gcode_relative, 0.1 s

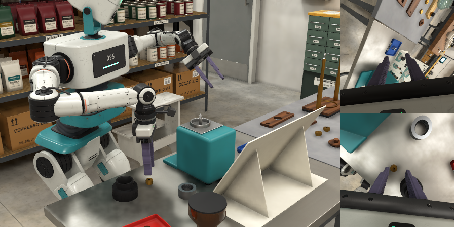R 458 -221 70, 4 0 -100, 41 -91 2, 48. L 455 329 228, 75 -22 -63, 65 43 63, 48. Base. Camera 1128 -1237 729, -47 81 -36, 87 50 -1

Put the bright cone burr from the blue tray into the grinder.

T1 G91 G1 X-0.5 Y1.2 Z-0.6 A-0.2 B0.4 C0.1 S47.6
T2 G91 G1 X10.2 Y-5.4 Z-6.4 A9.1 B-1.6 C-7.0 S47.9
